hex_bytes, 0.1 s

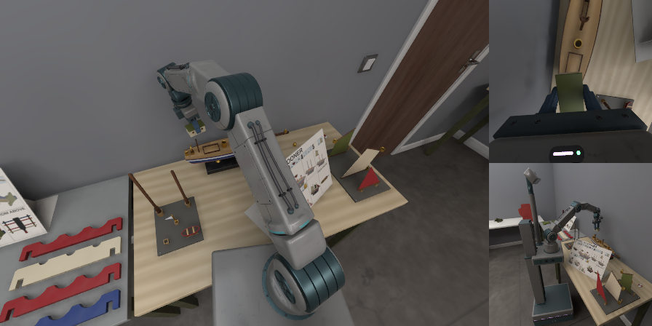R -206 526 622, 13 99 8, 56 -1 -83, 45. Base. Head -7 51. Camera 803, 0 78 63, 100 0 0

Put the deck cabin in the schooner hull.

8758258CB7D3805899AEE800800800800800
